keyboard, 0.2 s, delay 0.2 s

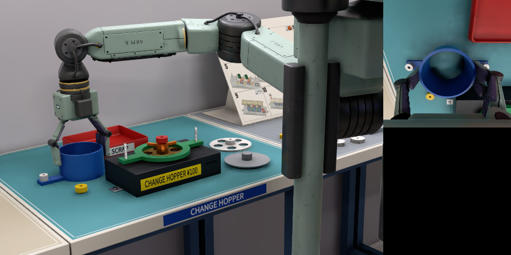R -260 436 1315, 0 100 0, 81 0 58, 99. Base. Camera 479, -1 28 96, 100 3 0

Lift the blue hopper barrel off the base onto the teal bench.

> z17
